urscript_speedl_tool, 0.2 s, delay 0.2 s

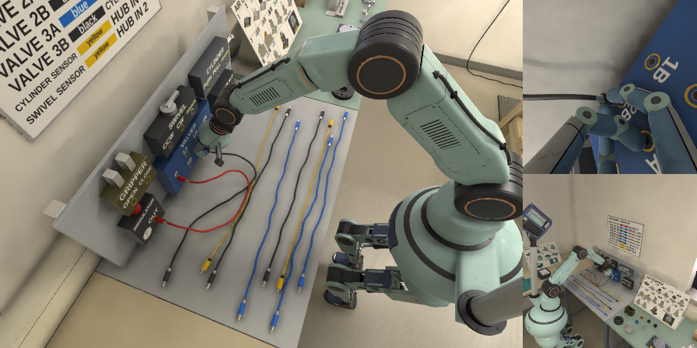R -163 733 526, -39 91 14, -86 -42 31, 18, tips 0 28 101, 11 -2 142, -12 1 143. Base. Camera 787, 1 86 51, 100 -1 0

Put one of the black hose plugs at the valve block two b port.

speedl(in_tool([0.000, 0.000, 0.000, 0.00, 0.00, 0.00]), a=5)
rq_move(207)
set_thumb([0.000, 0.000, 0.000])
set_index([0.127, 0.025, 0.043])
set_middle([-0.129, 0.036, 0.046])
set_base([0.000, 0.000, 0.00])
